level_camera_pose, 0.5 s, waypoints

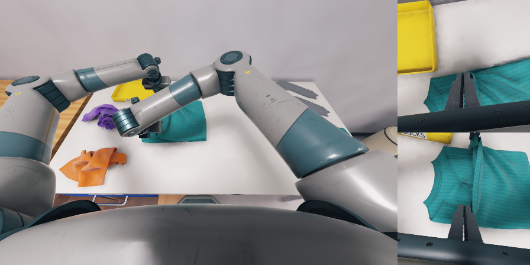R -207 542 365, 1 87 50, 100 -1 0, 4. L -203 550 601, 0 94 34, 100 0 0, 4. Base. Head 0 57. Camera 1436, 0 84 54, 100 0 0
R448635341501587550600499500004 L449638400500594534600500500004 B500500500 E500500

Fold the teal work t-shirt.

R438646341500586550600500500006 L441646400500594534600500499000
